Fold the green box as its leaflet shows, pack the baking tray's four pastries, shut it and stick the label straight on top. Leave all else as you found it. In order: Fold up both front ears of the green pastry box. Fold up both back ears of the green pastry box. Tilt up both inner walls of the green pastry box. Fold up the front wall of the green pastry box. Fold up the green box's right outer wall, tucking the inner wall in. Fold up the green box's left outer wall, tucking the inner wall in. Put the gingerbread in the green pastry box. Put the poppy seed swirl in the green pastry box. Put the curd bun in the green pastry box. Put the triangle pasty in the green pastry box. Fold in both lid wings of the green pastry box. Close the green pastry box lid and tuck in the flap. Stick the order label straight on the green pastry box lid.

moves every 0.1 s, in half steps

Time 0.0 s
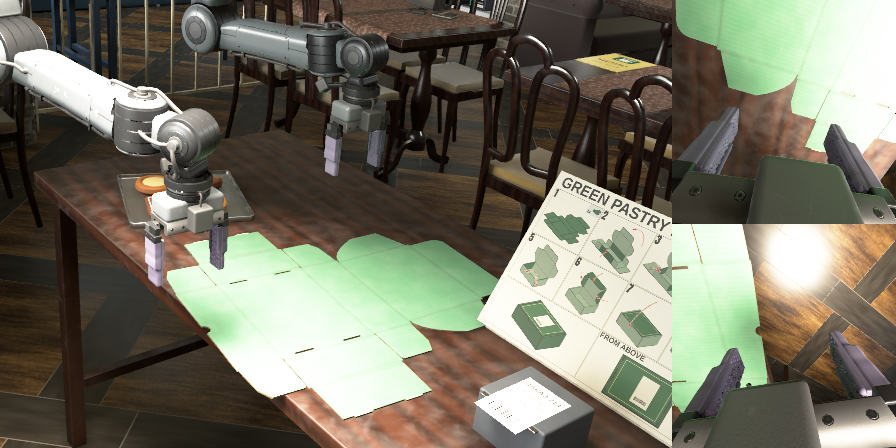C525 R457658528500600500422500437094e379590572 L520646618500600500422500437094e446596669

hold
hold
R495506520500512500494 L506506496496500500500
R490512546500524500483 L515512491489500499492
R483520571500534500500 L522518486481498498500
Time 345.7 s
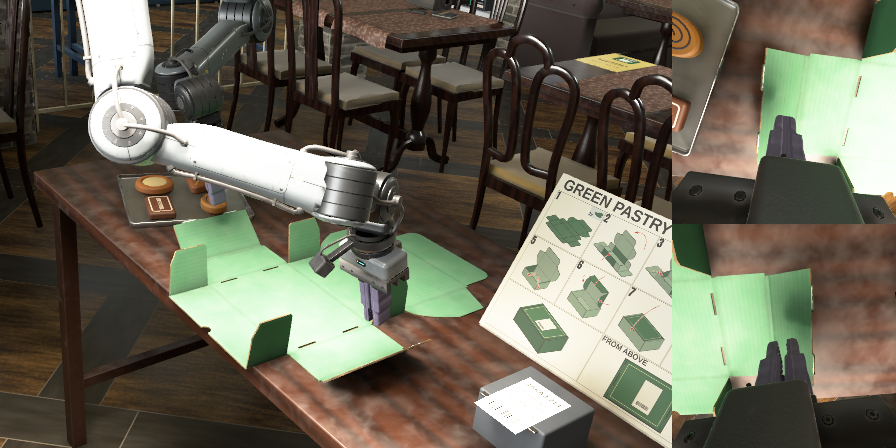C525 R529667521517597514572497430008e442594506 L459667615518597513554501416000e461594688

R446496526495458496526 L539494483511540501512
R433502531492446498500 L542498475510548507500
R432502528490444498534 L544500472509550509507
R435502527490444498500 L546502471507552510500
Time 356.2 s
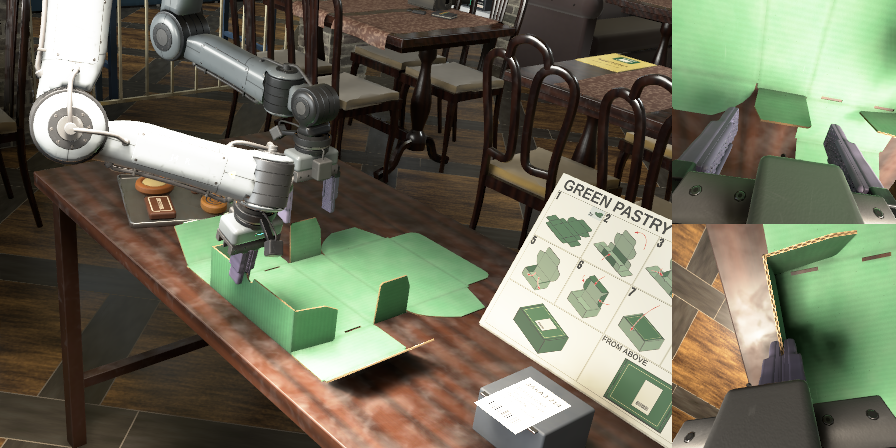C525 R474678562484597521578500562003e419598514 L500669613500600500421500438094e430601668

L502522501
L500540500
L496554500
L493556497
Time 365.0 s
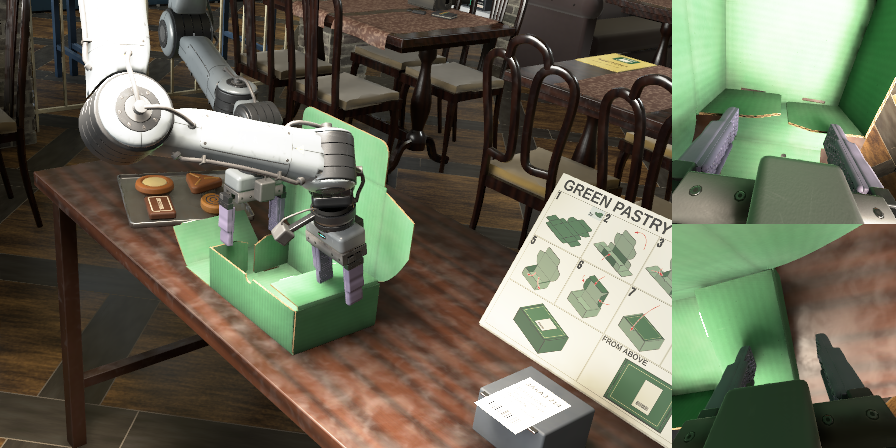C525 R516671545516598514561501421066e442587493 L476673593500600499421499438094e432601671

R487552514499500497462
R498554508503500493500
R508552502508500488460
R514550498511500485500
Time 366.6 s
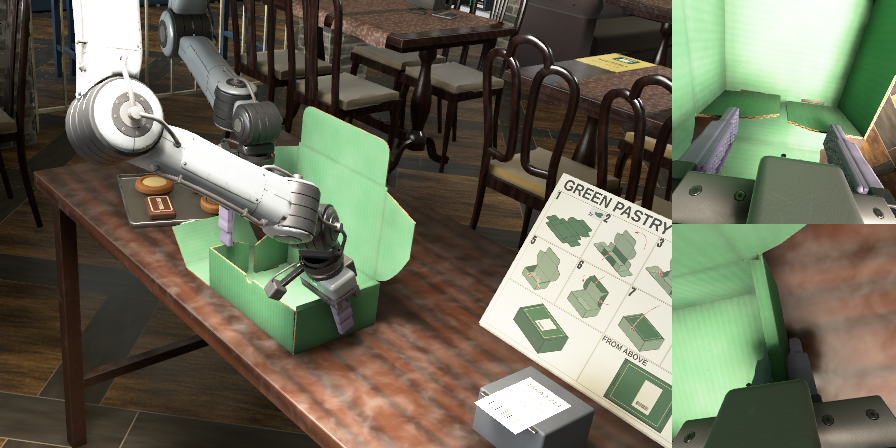C525 R519688547530592524562500422013e439589495 L476673592500600499421499438094e432601671

R494530504499504502505
R494532504
R494536504
R494534504500502500500
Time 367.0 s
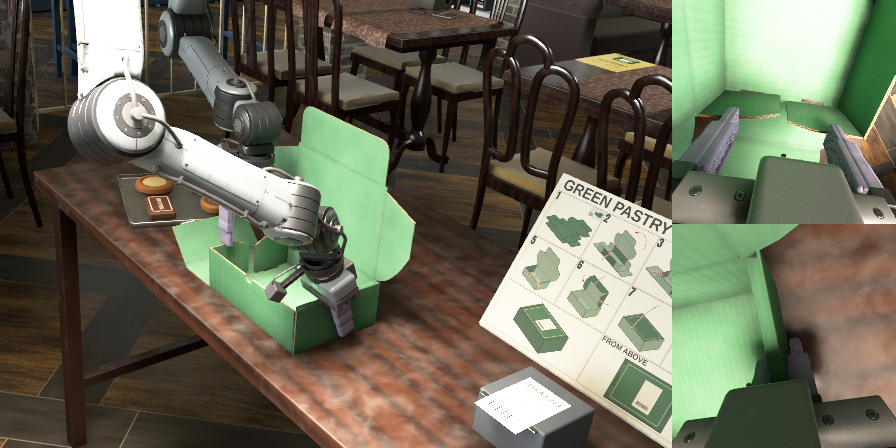C525 R519689546529593523562500421014e439589496 L476673592500600499421499438093e432601671

R493532506
hold
hold
hold
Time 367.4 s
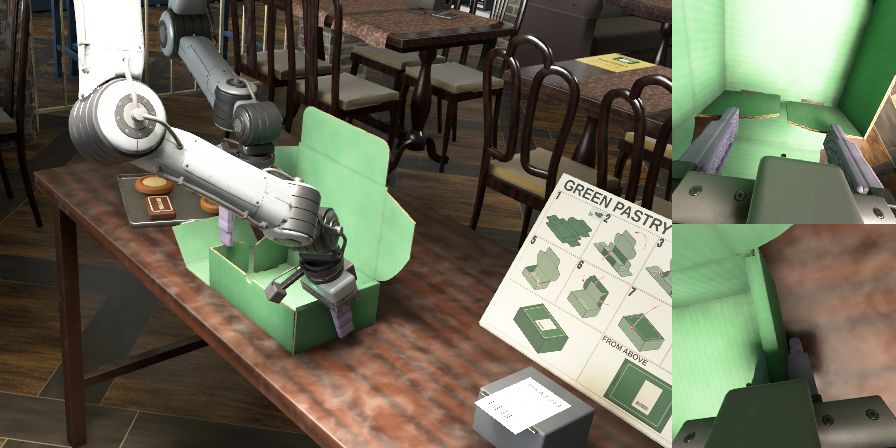C525 R519690546529593522562500421014e440589496 L476673592500600499421499438094e432601671

R497524507503500499500 L488492508503498497497
R498518508503498499500 L484472510507496494477
R502514510 L487462518513496486500
R504510511503496499500 L488466530516492479464
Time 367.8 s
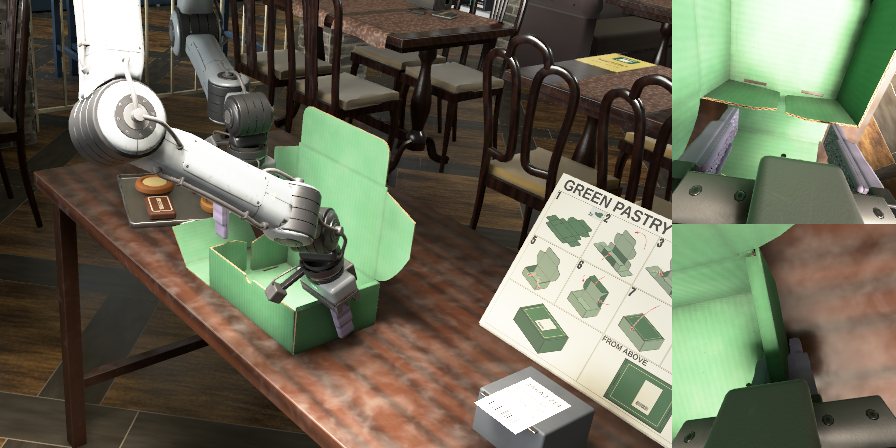C525 R519690546529593523562500422013e440590496 L473668594505600504423506437094e439600676

R504508511 L481480542510478483500
L474492543501462489463
L466500540493452492500
L467504538488448492483
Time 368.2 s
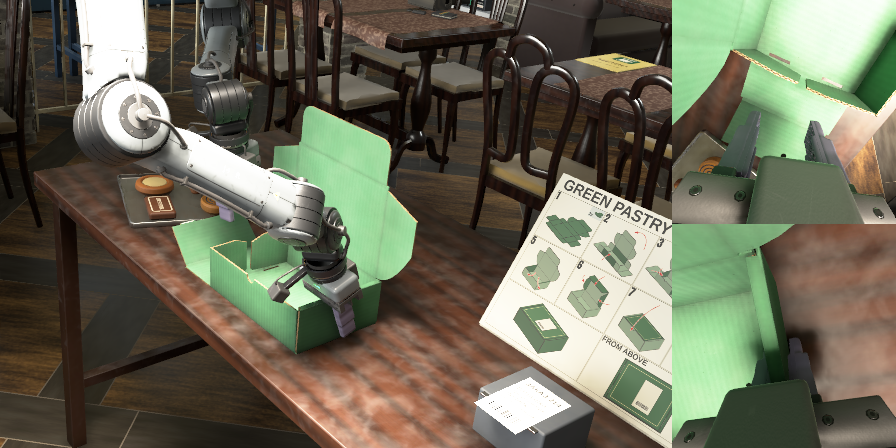C525 R520690547528593523563500423013e441590497 L468665602514599509444515419049e451597686

L469504539488448492500
L470504537487446494491
L472504538485446493500
L467504538487446494490
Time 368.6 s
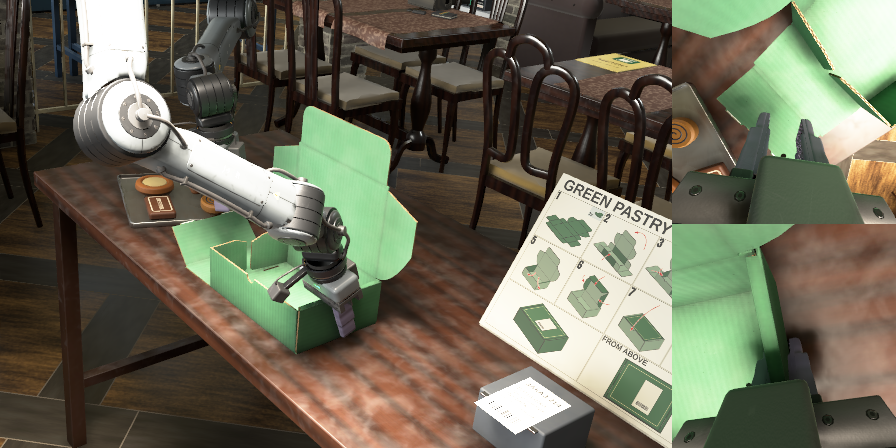C525 R520690547528593523563500423013e441590497 L462666611517598504482507402031e454594694

L471506539488446492500
L469506539488446492491
L471504539487446494500
L471504539487446494488
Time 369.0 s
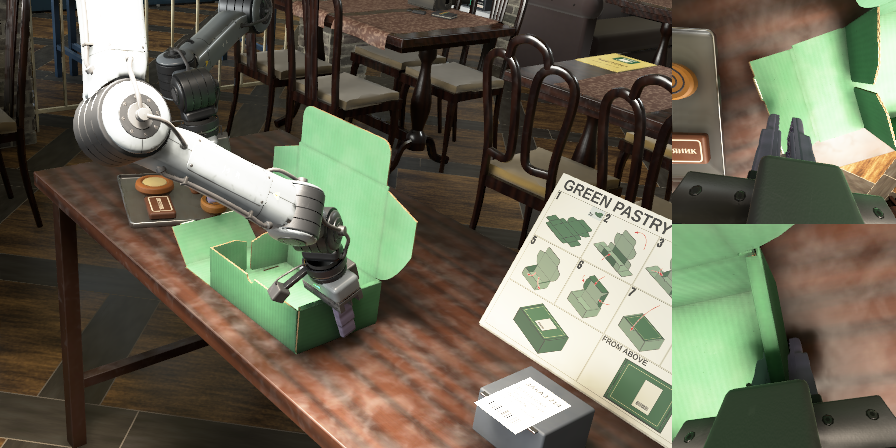C525 R520690547528593523563500423013e441590497 L455667619520598502524497403012e460591697

L471506539488446492500
L473512536488450492500
L481540527488464492500e452500524
L489570515490478493500e424498536
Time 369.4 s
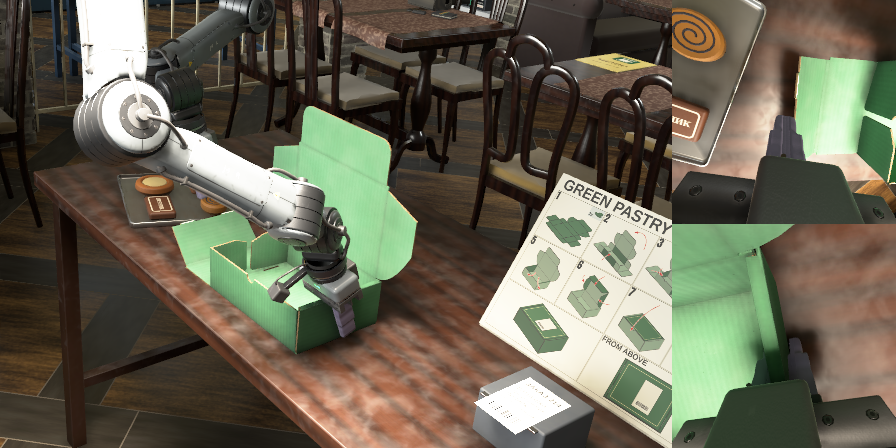C525 R520690547528593523563500423013e441590497 L450671626525597501557486419000e458590699

L500582500492492494500e438502520
L514578484494500495500e461508498
L528550469495502497500e484512482
L535520457e500512476
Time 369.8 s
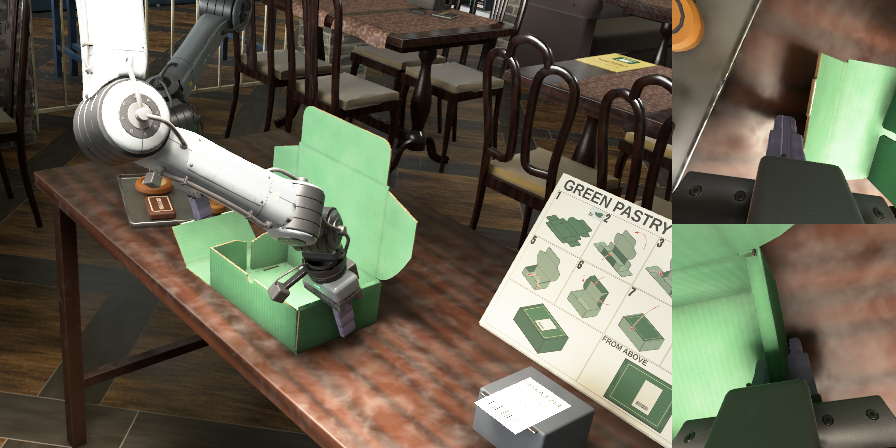C525 R520690547528593523563500423013e441590497 L453687623529596497559480422000e449592699

L539502454
L536490459
L529476465
L524466471
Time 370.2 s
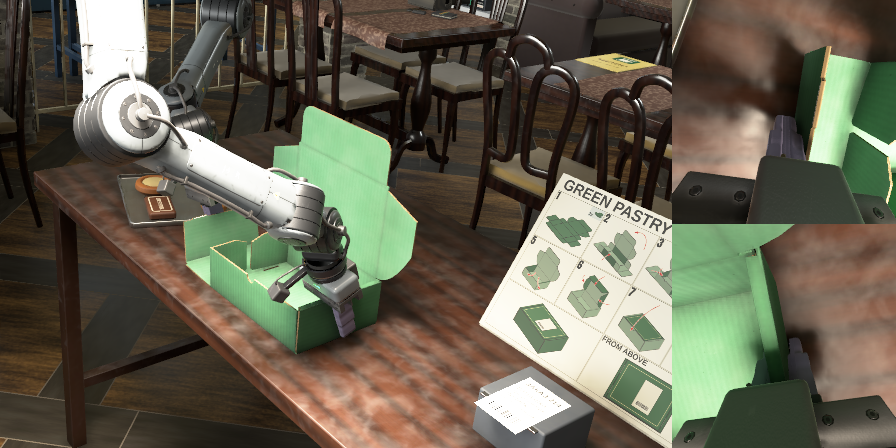C525 R520690547528593523563500423013e441590497 L460685614529596497559480422000e450594694

L521458474
L521454474500500500510
L521454472502500501500
L523458473504500502526
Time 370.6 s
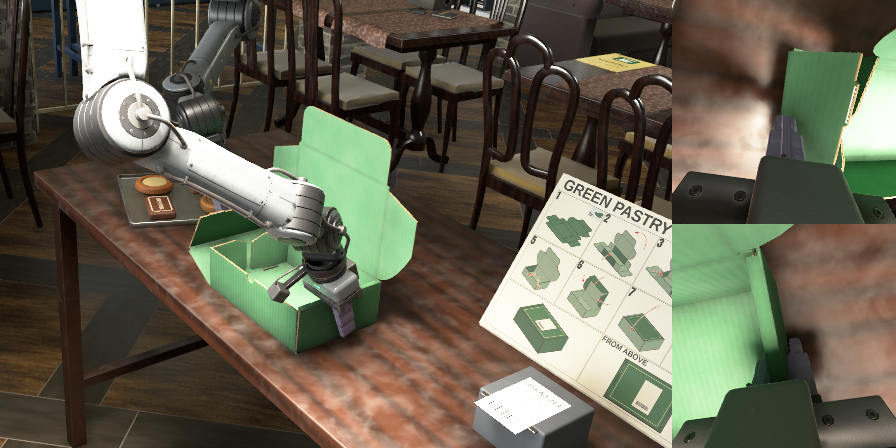C525 R520690547528593523563500423013e441590497 L465675608528596498559481422000e455594691

L524462471505498504500
L525468470506498505540
L525474470508498506500
L525482470509498509532
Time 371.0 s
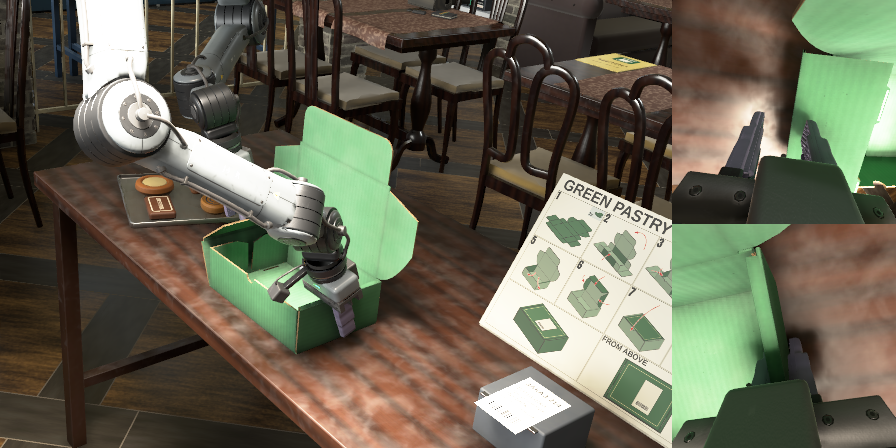C525 R520690547528593523563500423013e441590497 L471668602525597503561487422046e459596685

L527496466511496509500
L527510464511496509500
L526524468509498509500
L520536476508498506482
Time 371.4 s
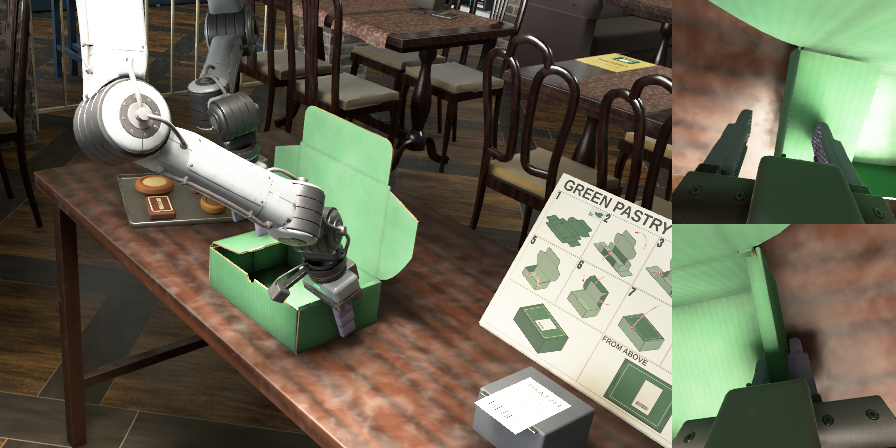C525 R520690547528593523563500423013e441590497 L477669594518598511563498422067e454599673

L514546484
L510552492503500499462
L506554505507500494500
L504552515510500487468
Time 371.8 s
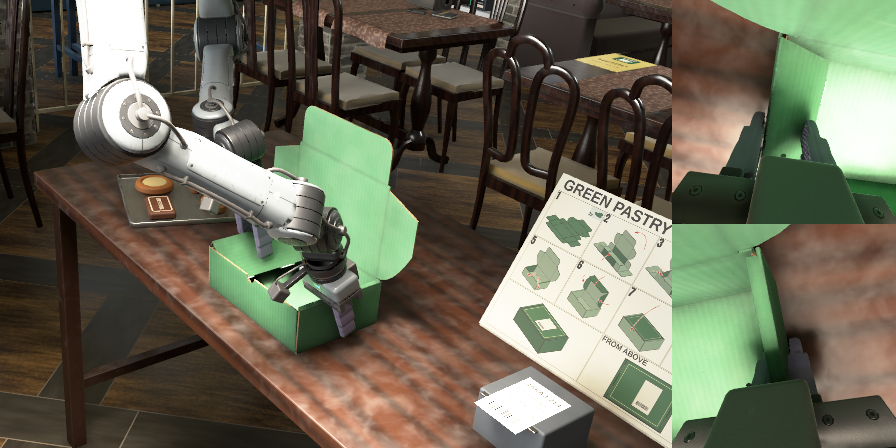C525 R520690547528593523563500423013e441590497 L479680592518597516564501423035e450601665

L503548521512500483500
L510544522515502483490
L509530519511500490491
hold
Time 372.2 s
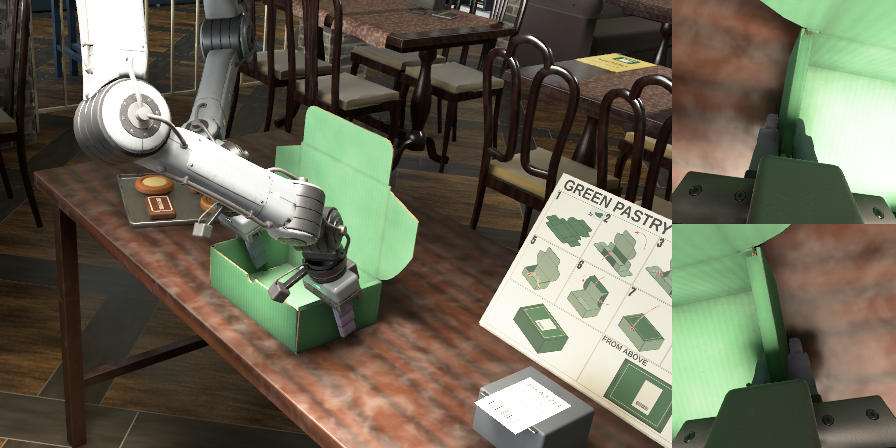C525 R520690547528593523563500423013e441590497 L479687595529593523564499423014e455600661

hold
L504514511
L504518511503502499495
L505520509
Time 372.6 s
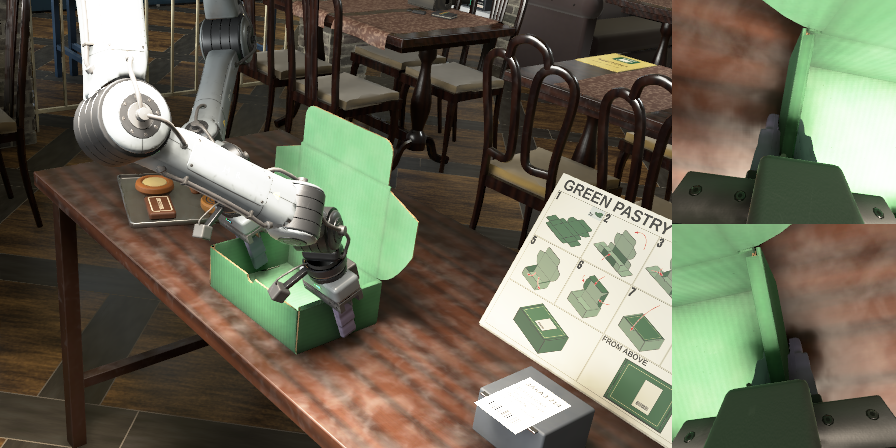C525 R520690547528593523563500423013e441590497 L479687595529593523564500423013e455600661

L505524509
L505526509
L505528509
L503528508
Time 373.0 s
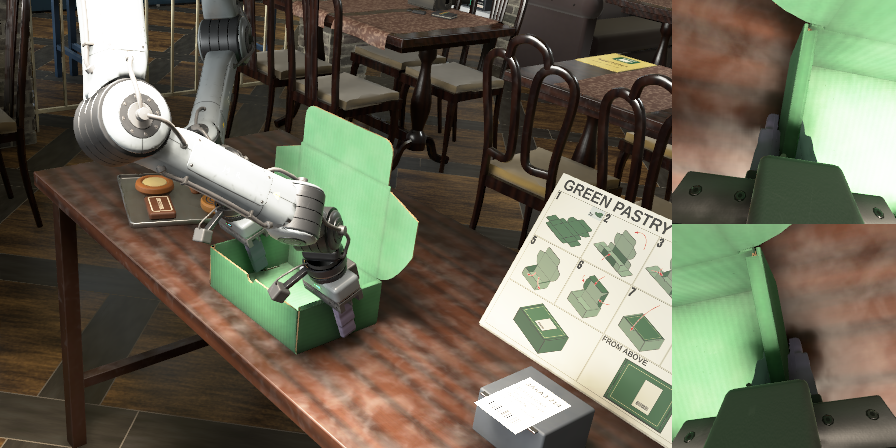C525 R520690547528593523563500423013e441589497 L479689595528593524564500423014e453600660

L505530509
L505532509e496502494
L505532509
hold
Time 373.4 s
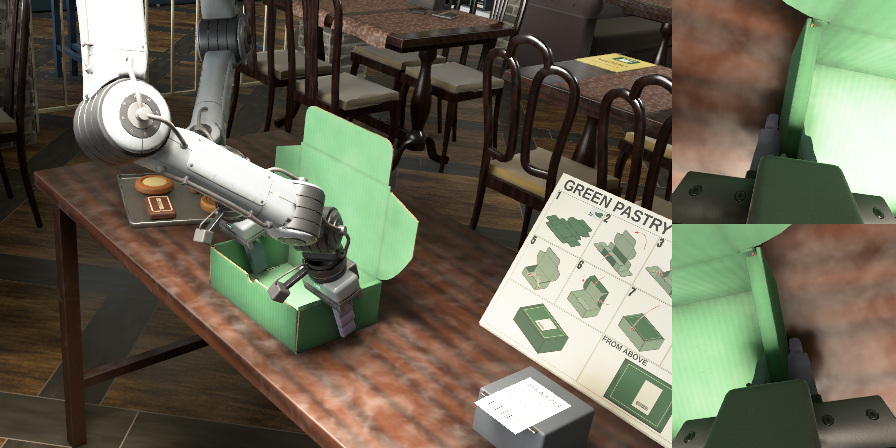C525 R520690547528593523563500423013e441589497 L479690595527594523564500423014e452601660

hold
hold
R497500505503500497492 L507508510504502495492
R497492505 L506494511
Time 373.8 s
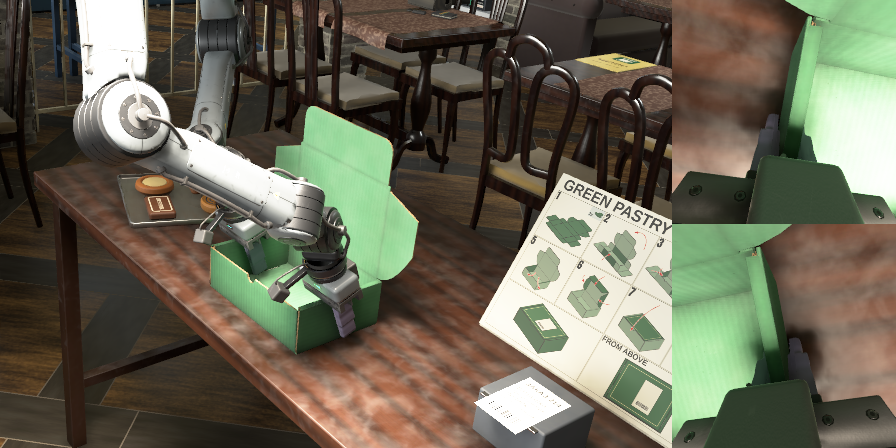C525 R520690547528593523563500422013e441590497 L479690595527594523564500423013e453601661

R499486506 L507486510
R500486500 L505484503
R499492497499500502500 L506490501501502498500
R498500499499504502500 L512496508500504500500
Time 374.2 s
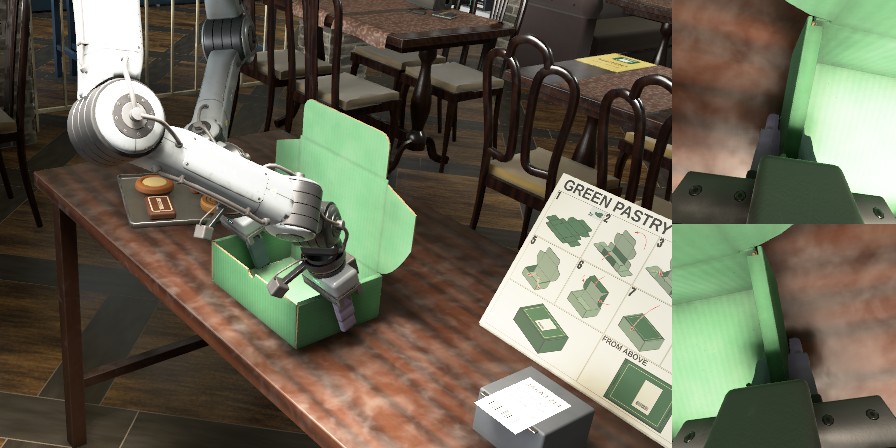C525 R520687547529593524562500422013e440589495 L480688596529593524562500422013e455600662

R499500502500510500500 L519498515500510500504
R500498500500514500500 L528496520500514500500
R500494500500518500504 L536494523500518500500
R497494501500522500500 L543494526500522500500
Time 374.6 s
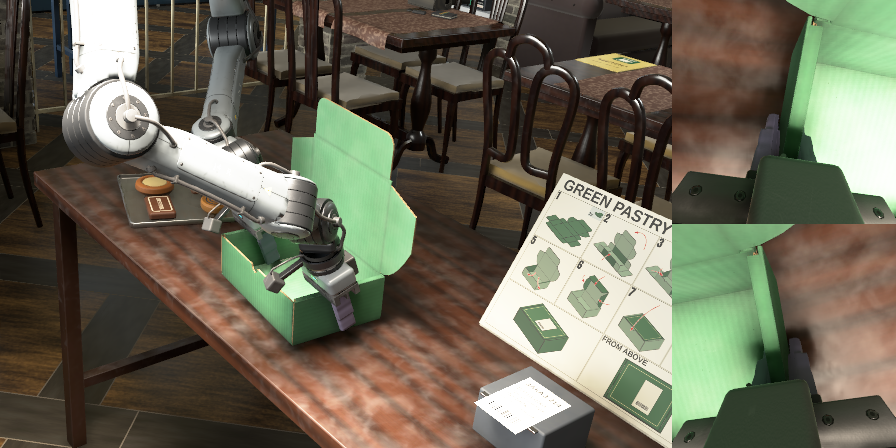C525 R520687547532593520553500415013e437590496 L486687600531593520553500415013e457599669

R496496505500526500500 L548496531500526500500
R495496506500526500500 L551496532500526500500
R494496508500528500500 L556498530498528499500
R492498507500530500500 L559500529498530499500
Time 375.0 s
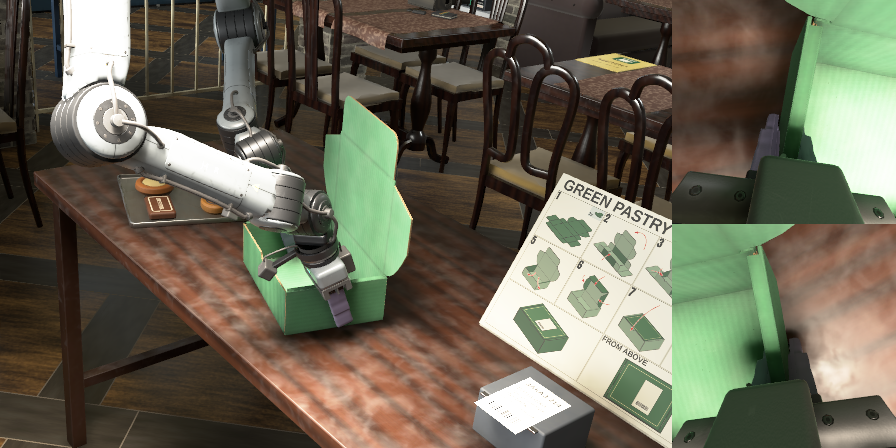C525 R519686548535593513533500406013e433592499 L498686607535593512533500405013e459597679

R491500511500530500500 L560500528500530500500e511486538
R490502513500530500500 L561502526501530498500e514486531
R491502516500530500500 L560502523501528498500e509490524
R488504517500528500500 L554504521500528500500e511492520
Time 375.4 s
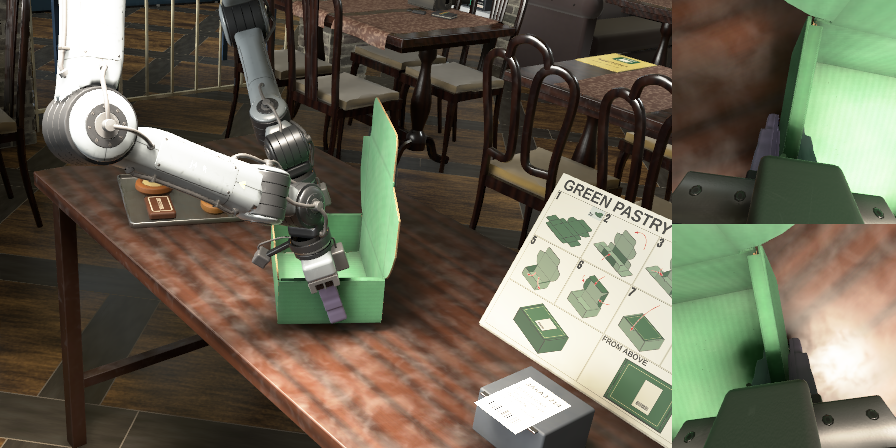C525 R517686551537593504509500400013e429594504 L511686613537593503508500400013e460595687

R490506517500526500500 L552506517500526500500
R494506517500524500500 L548506515500522500500
R493506515500520500500 L540506509500518500500
R492504512500516500500 L530506507500514500500
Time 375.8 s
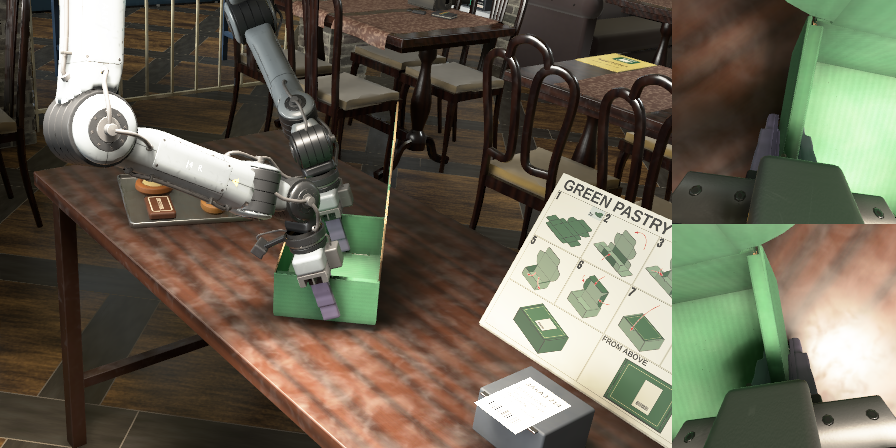C525 R515687554537593496489500401013e428596509 L521687616537593496489500401013e464593689

R494502508500510500500 L522504504499510497500
R497504507500506500500 L514504502499506497500
R498508504 L508508502
R499510502 L502510501
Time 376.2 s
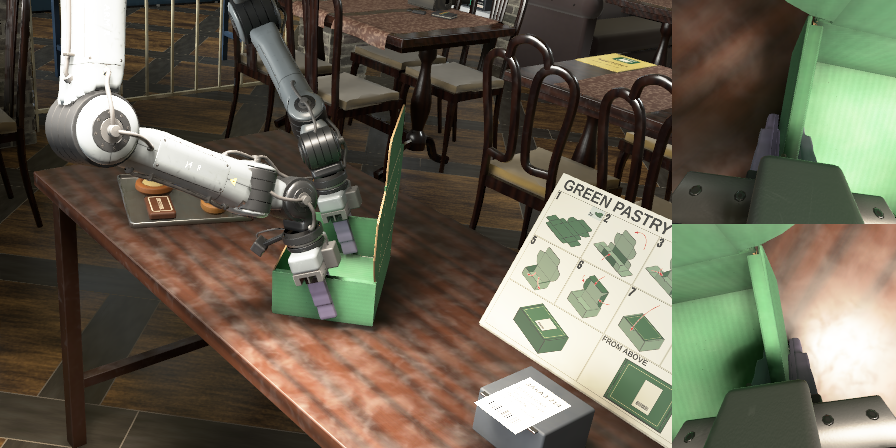C525 R514688555537593494483500402013e428597511 L524689617537593493482500402013e465593689

R499508502 L500506500
hold
hold
R500500500500500500500
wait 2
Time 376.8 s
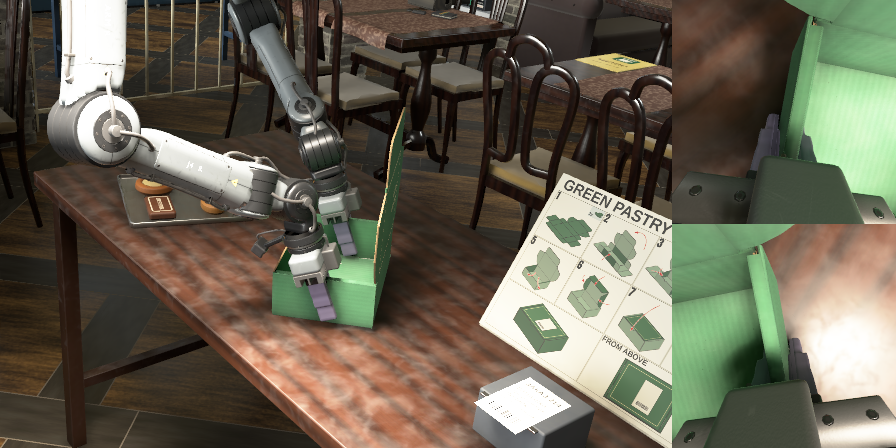C525 R514689555537593494483500401013e428597511 L524689617536593494483500402013e465593689

L503502499
R500500500
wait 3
R500500500500500500511 L501502498501498498511
hold
hold
